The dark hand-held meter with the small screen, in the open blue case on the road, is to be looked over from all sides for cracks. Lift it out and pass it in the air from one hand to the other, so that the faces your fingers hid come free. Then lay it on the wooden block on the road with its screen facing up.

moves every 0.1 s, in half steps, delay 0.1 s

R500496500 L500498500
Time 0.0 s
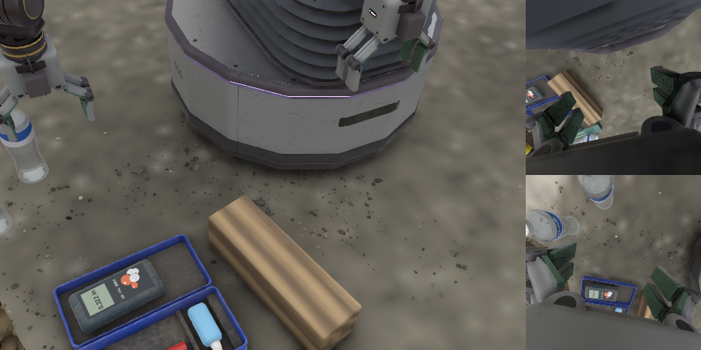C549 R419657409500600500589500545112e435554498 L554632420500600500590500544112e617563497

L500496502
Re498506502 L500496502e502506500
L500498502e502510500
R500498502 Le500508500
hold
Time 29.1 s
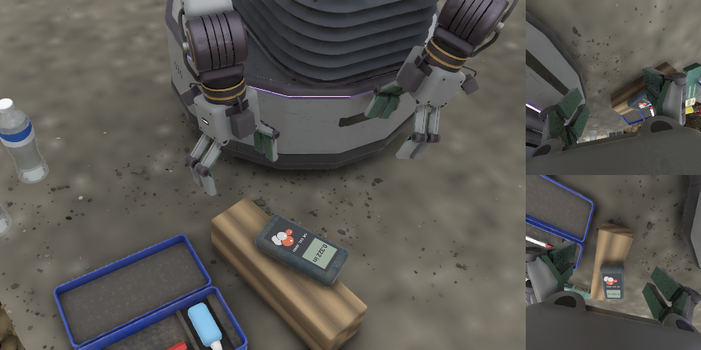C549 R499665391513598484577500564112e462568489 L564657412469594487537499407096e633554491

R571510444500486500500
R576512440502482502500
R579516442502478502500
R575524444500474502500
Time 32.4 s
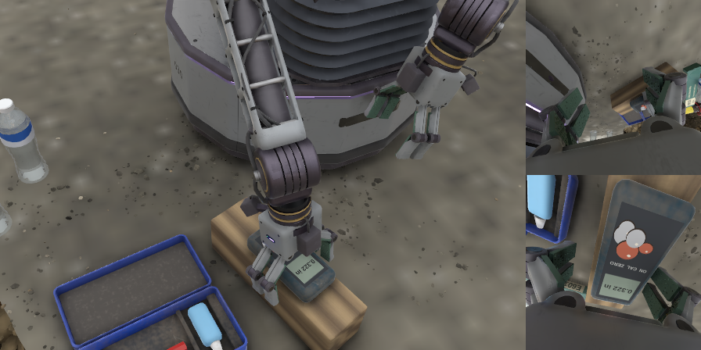C549 R523690360512598487574500568112e487567436 L564657412469594487537499407096e634554491

R494442514
R489438520e474518565
R485434524
R477432531
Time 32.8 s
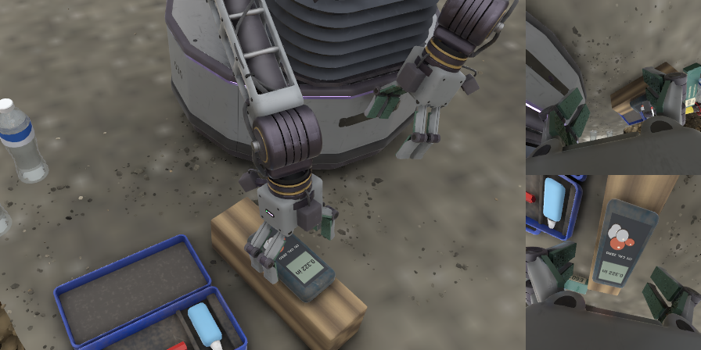C549 R521678364512598487574500568112e481571450 L564657412469594487537499407096e634554491

R469428537
R465432543
R467444539
R473462529
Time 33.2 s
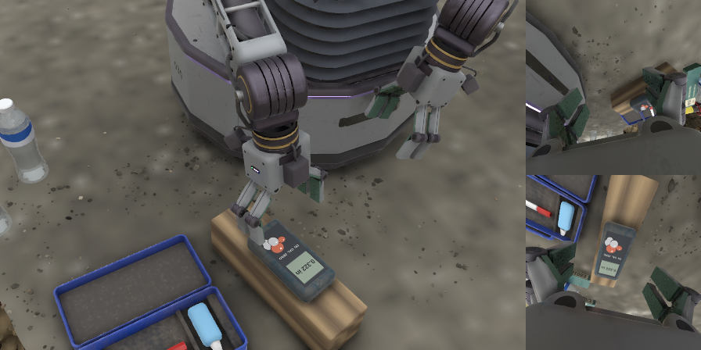C549 R515664372512598487574500568112e472572465 L564657412469594487537499407096e634554491

R484480514
hold
hold
hold
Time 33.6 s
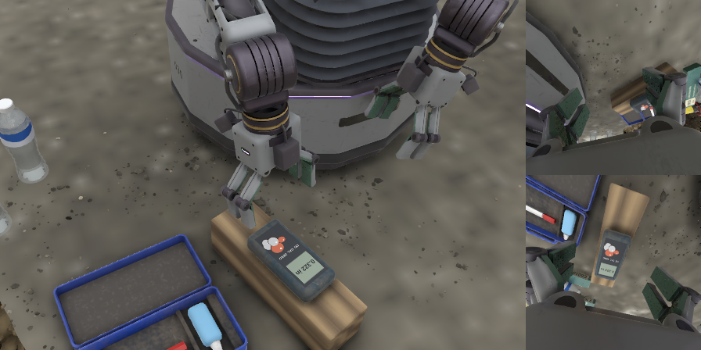C549 R513660375512598487574500568112e469572470 L564657412469594487537499407096e634554491

hold
hold
hold
hold
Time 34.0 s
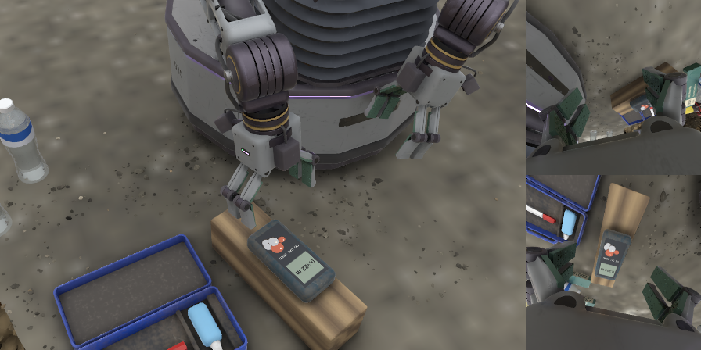C549 R513660374512598487574500568112e469572470 L564657412469594487537499407096e634554491

hold
hold
hold
hold
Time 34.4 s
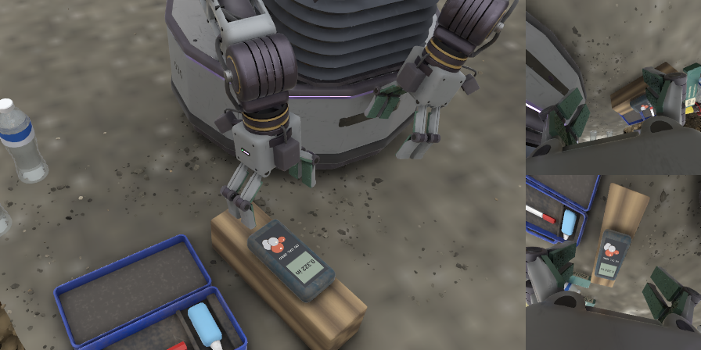C549 R513660374512598487574500568112e469572470 L564657412469594487537499407096e634554491

done
